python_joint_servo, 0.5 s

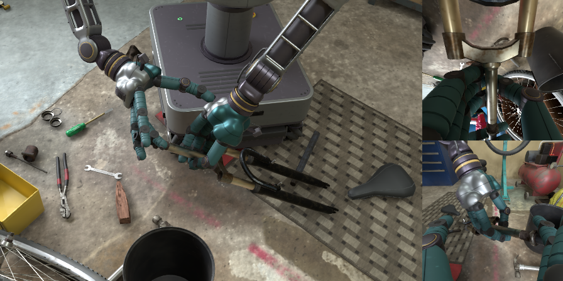R joints 104 108 41 84 -3 38 -60, 473 -247 417, 70 68 -24, 70 -72 0, 202, tips 0 -116 231, 37 164 207, 0 116 234, -37 164 205. L joints 2 105 7 76 139 7 33, 542 -222 298, 8 -51 -86, 99 -3 11, 0, tips 0 11 231, 37 -5 234, 0 -11 235, -37 -3 233. Torso joints 17. Camera 1372 -420 1402, -62 18 -76, 20 98 7
right.servo_j([1.824, 1.892, 0.723, 1.463, -0.048, 0.669, -1.054])
right.gripper.move(0.202)
right.move_thumb(0.000, -0.116, 0.231)
right.move_index(0.037, 0.164, 0.207)
right.move_middle(0.000, 0.116, 0.234)
right.move_ring(-0.037, 0.164, 0.205)
left.servo_j([0.037, 1.841, 0.114, 1.327, 2.424, 0.125, 0.573])
left.gripper.move(0.000)
left.move_thumb(0.000, 0.011, 0.231)
left.move_index(0.037, -0.005, 0.234)
left.move_middle(0.000, -0.011, 0.235)
left.move_ring(-0.037, -0.003, 0.233)
torso.move(0.017)

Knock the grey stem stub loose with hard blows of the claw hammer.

right.servo_j([1.817, 1.868, 0.718, 1.493, -0.062, 0.613, -1.058])
right.gripper.move(0.201)
right.move_thumb(0.000, -0.116, 0.232)
right.move_index(0.037, 0.164, 0.206)
right.move_middle(0.000, 0.127, 0.228)
right.move_ring(-0.037, 0.162, 0.209)
left.servo_j([0.027, 1.828, 0.102, 1.348, 2.432, 0.135, 0.574])
left.move_thumb(0.000, -0.005, 0.223)
left.move_index(0.037, 0.005, 0.230)
left.move_middle(0.000, 0.000, 0.230)
left.move_ring(-0.037, 0.002, 0.231)
